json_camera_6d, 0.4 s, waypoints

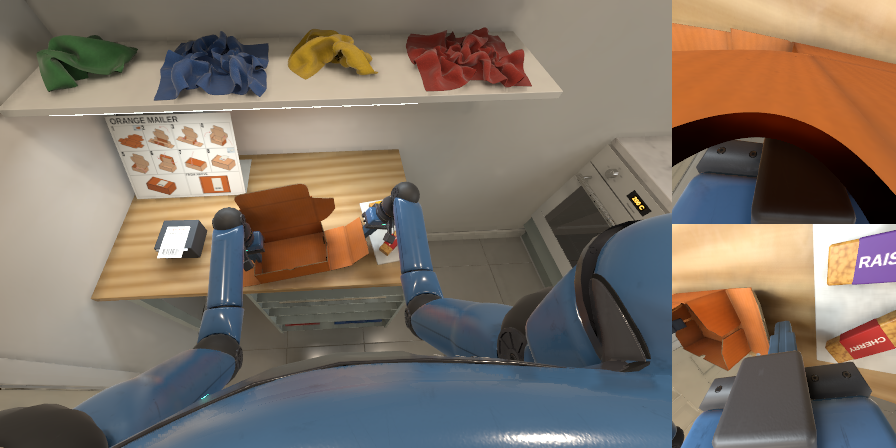R 94 31 911, -42 49 77, 89 7 45, 0. L -256 110 886, 7 52 85, 98 -18 3, 3. Base. Camera 854, 0 -53 -85
{"right": {"position": [0.094, 0.031, 0.911], "rotation": [-0.169, -0.872, 0.460, 0.890, 0.065, 0.451], "gripper": 0.000}, "left": {"position": [-0.256, 0.110, 0.886], "rotation": [-0.168, -0.838, 0.520, 0.983, -0.181, 0.026], "gripper": 0.003}, "base": [0.000, 0.000, 0.000]}

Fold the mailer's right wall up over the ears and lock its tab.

{"right": {"position": [0.039, 0.014, 0.876], "rotation": [-0.163, -0.960, 0.228, 0.943, -0.083, 0.323], "gripper": 0.039}, "left": {"position": [-0.254, 0.116, 0.896], "rotation": [-0.168, -0.836, 0.522, 0.986, -0.143, 0.088], "gripper": 0.000}, "base": [0.000, 0.000, 0.000]}
